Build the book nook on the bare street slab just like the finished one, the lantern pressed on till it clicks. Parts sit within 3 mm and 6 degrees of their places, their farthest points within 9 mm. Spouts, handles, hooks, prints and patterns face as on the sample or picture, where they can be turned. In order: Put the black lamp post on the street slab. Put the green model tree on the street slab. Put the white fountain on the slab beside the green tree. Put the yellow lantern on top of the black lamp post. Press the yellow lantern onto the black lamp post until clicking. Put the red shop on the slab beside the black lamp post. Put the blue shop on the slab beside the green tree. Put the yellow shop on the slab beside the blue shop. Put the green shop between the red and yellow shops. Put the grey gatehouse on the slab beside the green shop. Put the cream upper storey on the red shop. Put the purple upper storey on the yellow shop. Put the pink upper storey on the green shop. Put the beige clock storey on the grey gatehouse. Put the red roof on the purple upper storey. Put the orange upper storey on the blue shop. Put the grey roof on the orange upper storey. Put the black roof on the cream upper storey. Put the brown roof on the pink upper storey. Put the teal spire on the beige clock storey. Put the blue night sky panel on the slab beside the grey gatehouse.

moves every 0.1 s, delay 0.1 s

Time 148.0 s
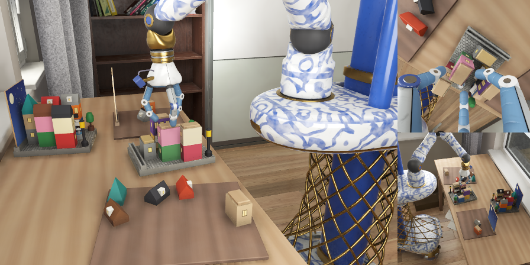C521 R479571474503600499459502591057t500455646i528516646m472517646e537475432

R521495462500476501500e535488492
R525499455500472501500e540489492
R527500451500470500500e540489494
R528500451500469500500e538490497
R528500451499469500500e536491499
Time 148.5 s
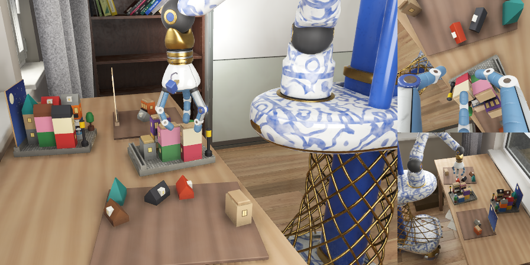C521 R492569451502600501420501560057t500455646i528516646m472517646e557468428

R528500451499469500500e532493501
R527505451499469500500e527496500
R527511451499470500500e522500498
R527520451499469500500e516506494
R526528453499470500500e511511490
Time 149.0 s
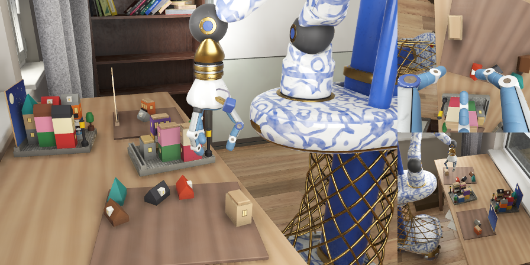C521 R507573423500600501400500506057t500455646i528516646m472517646e574465427

R523531459498474500500e506515489
R519530466498479500500
R512521478499486500500
R506511489499493500500
hold
